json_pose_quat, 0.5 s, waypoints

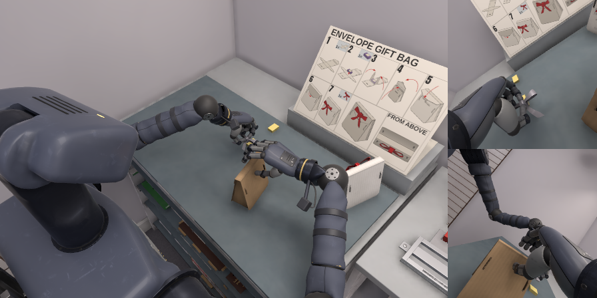R 493 49 946, -15 73 -67, -13 66 74, 38, tips 15 20 124, 21 73 125, 4 73 125, -13 74 121, -28 76 109. L 619 181 864, 4 -14 -99, -99 14 -5, 2, tips 18 -34 105, 18 -58 108, 7 -43 68, -10 -40 60, -21 -40 54. Base. Camera 32 -340 1652, 47 51 -72, 68 -73 -7
{"right": {"position": [0.493, 0.049, 0.946], "rotation": [0.041, 0.090, -0.909, -0.404], "gripper": 0.038, "thumb": [0.015, 0.020, 0.124], "index": [0.021, 0.073, 0.125], "middle": [0.004, 0.073, 0.125], "ring": [-0.013, 0.074, 0.121], "little": [-0.028, 0.076, 0.109]}, "left": {"position": [0.619, 0.181, 0.864], "rotation": [0.033, 0.653, -0.754, 0.065], "gripper": 0.002, "thumb": [0.018, -0.034, 0.105], "index": [0.018, -0.058, 0.108], "middle": [0.007, -0.043, 0.068], "ring": [-0.010, -0.040, 0.060], "little": [-0.021, -0.040, 0.054]}, "base": [0.000, 0.000, 0.000]}

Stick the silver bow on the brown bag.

{"right": {"position": [0.493, 0.049, 0.945], "index": [0.021, 0.074, 0.125]}, "left": {"position": [0.569, 0.154, 0.889], "rotation": [0.018, 0.484, -0.821, 0.302], "gripper": 0.000, "thumb": [0.017, -0.037, 0.104], "index": [0.019, -0.051, 0.104], "middle": [0.007, -0.043, 0.064], "ring": [-0.010, -0.042, 0.056], "little": [-0.022, -0.042, 0.051]}}
